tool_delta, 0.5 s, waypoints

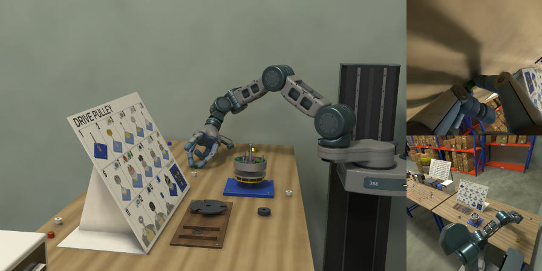R -19 455 1673, -34 68 -65, -32 -73 -60, 53, tips 0 29 121, 15 0 159, 0 100 154, -16 0 160. Base. Camera 473, 0 21 98, 100 -1 0

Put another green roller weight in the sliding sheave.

R500520482500500500499t500500500i494500497m500500500r506500498 B500500500
